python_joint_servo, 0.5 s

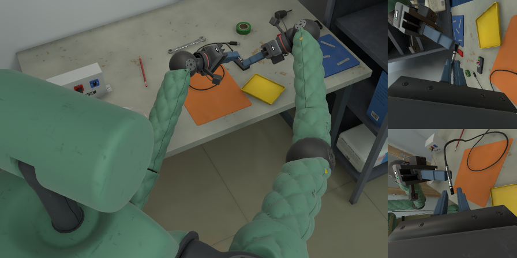R joints 60 4 -35 40 -90 99 -45, 966 35 180, -38 77 -52, 78 -4 -63, 22. L joints 24 -5 0 92 33 -55 32, 966 84 193, 80 -51 -32, -6 47 -88, 7. Torso joints 802. Camera -128 -294 1224, 57 28 -77, 40 -92 -4
right.servo_j([1.039, 0.073, -0.604, 0.699, -1.571, 1.721, -0.784])
right.gripper.move(0.022)
left.servo_j([0.427, -0.095, 0.000, 1.613, 0.580, -0.964, 0.561])
left.gripper.move(0.007)
torso.move(0.802)

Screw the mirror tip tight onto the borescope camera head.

right.servo_j([0.889, 0.113, -0.483, 0.913, -1.544, 1.523, -0.609])
left.servo_j([0.453, -0.176, 0.075, 1.611, 0.442, -1.106, 0.842])
left.gripper.move(0.000)
torso.move(0.803)
